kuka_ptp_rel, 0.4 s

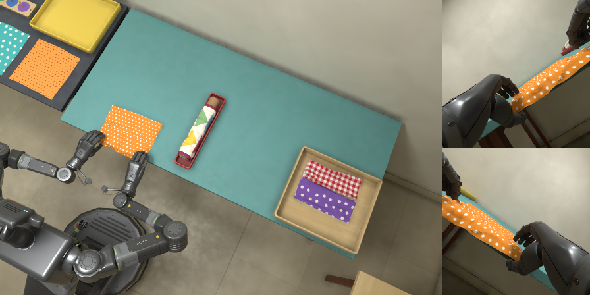R joints 78 45 -110 125 -32 -78 107, 519 -113 5, 73 11 -67, 66 10 74, 46, tips 15 17 124, 21 77 125, 4 77 125, -13 77 122, -28 80 109. L joints 58 43 -90 122 -42 -75 97, 518 96 -1, 78 -9 -62, -61 8 -79, 47, tips 15 -16 124, 21 -78 125, 4 -78 125, -13 -78 122, -28 -80 109. Torso joints 186. Base. Camera 302 -620 1626, 25 11 -96, 43 -90 1

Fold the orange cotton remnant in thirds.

R: PTP_REL {A1 -0.03, A2 -0.22, A3 0.45, A4 -1.29, A5 -0.47, A6 0.84, A7 0.44}
R: GRIP(45.5)
L: PTP_REL {A1 -0.05, A2 -0.49, A3 0.55, A4 -1.97, A5 -1.24, A6 1.23, A7 1.36}
L: GRIP(47.4)
